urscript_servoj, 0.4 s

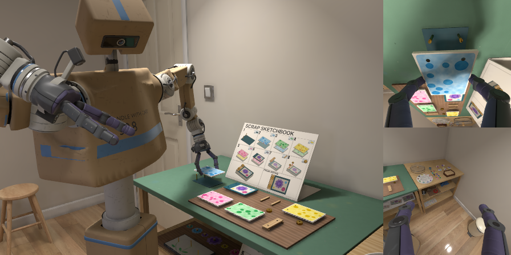R joints 74 125 -38 139 -44 22 -161, 318 -411 482, 80 28 -53, 40 -91 14, 126, tips 0 -74 146, 0 74 147. L joints 20 105 -111 94 23 22 -28, 101 594 67, 37 -21 -91, 48 88 0, 85, tips 0 50 146, 0 -51 147. Torso joints 581. Base. Camera 638 -857 597, -39 90 -20, 92 39 -3
servoj([1.2898, 2.1729, -0.6653, 2.4263, -0.7702, 0.3864, -2.8161]) # right
rq_move(0) # right
set_thumb([0.000, -0.074, 0.146]) # right
set_index([0.000, 0.074, 0.147]) # right
servoj([0.3569, 1.8241, -1.9426, 1.6452, 0.3988, 0.3912, -0.4841]) # left
rq_move(84) # left
set_thumb([0.000, 0.050, 0.146]) # left
set_index([0.000, -0.051, 0.147]) # left
set_torso([0.581])
set_base([0.000, 0.000, 0.0000])

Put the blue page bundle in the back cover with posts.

servoj([0.3612, 1.7876, -2.0015, 1.5908, 0.4615, 0.4052, -0.4642]) # left
rq_move(114) # left
set_thumb([0.000, 0.038, 0.146]) # left
set_index([0.000, -0.032, 0.146]) # left
set_base([0.000, 0.000, 0.0001])
